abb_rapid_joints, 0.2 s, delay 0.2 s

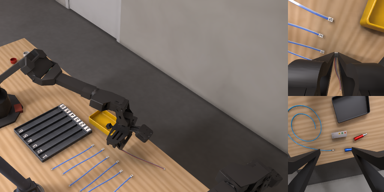R joints 0 -4 99 1 86 4, 394 -468 198, -2 2 -100, 7 100 1, 66. L joints 57 45 54 1 78 -9, 360 -3 43, 1 -5 -100, 91 41 -2, 6. Camera -147 -652 1039, 50 55 -66, 79 -61 8
T_ROB_R: MoveAbsJ [-0.2,-3.6,99.3,0.9,85.7,3.7], vmax, fine, tool0;
T_ROB_R: g_MoveTo 66.0;
T_ROB_L: MoveAbsJ [57.2,45.2,54.4,1.3,77.8,-9.2], vmax, fine, tool0;
T_ROB_L: g_MoveTo 6.0;

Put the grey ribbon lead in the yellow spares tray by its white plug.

T_ROB_L: MoveAbsJ [53.8,30.0,63.8,3.3,77.0,-14.4], vmax, fine, tool0;
T_ROB_L: g_MoveTo 0.0;
